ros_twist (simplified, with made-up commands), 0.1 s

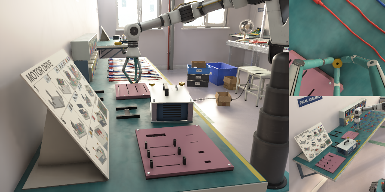R 567 -490 14, 0 0 -100, -100 0 0, 19, tips 0 -15 198, 14 9 199, -14 8 199. Base. Camera 876 765 361, -27 -91 -32, -96 29 -1

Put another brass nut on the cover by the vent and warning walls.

twist: {linear: {x: -0.004, y: 0.000, z: 0.081}, angular: {x: 0.00, y: 0.00, z: 0.00}}
gripper: {position: 0.004}
thumb: {thumb_x: 0.000, thumb_y: 0.000, thumb_z: 0.000}
index: {index_x: 0.000, index_y: 0.000, index_z: 0.000}
middle: {middle_x: 0.000, middle_y: 0.000, middle_z: 0.000}
cmd_vel: {linear: {x: 0.000, y: 0.000}, angular: {z: 0.00}}
